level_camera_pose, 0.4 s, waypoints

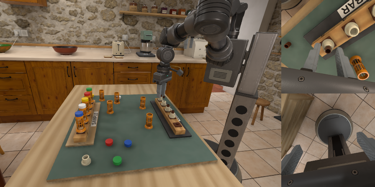R 361 78 1147, 0 100 0, 58 0 82, 110. L 123 298 721, 0 100 0, -65 0 -76, 31. Base. Camera 1222, 2 38 92, 100 -5 0
R590520537500600500558500582110 L531574430500600500435500424031 B500500500

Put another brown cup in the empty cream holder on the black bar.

L533570437504600497434500425031
